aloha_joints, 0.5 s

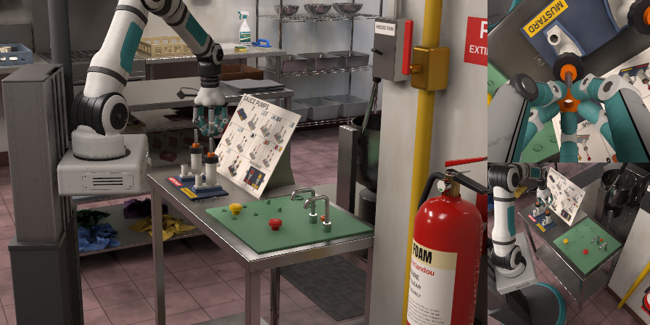R joints -57 27 100 0 53 36, 352 461 207, 0 0 -100, 93 37 0, 18, tips 0 -17 146, 16 -5 146, 10 14 144, -10 15 145, -17 -6 145. Torso joints 744. Base. Camera 297 -1760 756, 7 96 -28, 100 -7 0
[-1.003, 0.467, 1.740, 0.003, 0.930, 0.627, 0.12, 0.000, -0.017, 0.146, 0.016, -0.005, 0.146, 0.010, 0.014, 0.144, -0.010, 0.015, 0.145, -0.017, -0.006, 0.145, 0.744, 0.000, 0.000, 0.000]

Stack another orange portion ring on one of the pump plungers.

[-1.003, 0.489, 1.745, 0.004, 0.904, 0.626, 0.02, 0.000, -0.008, 0.141, 0.003, -0.001, 0.138, 0.003, 0.005, 0.138, -0.003, 0.003, 0.138, -0.006, -0.002, 0.139, 0.744, 0.000, 0.000, 0.000]
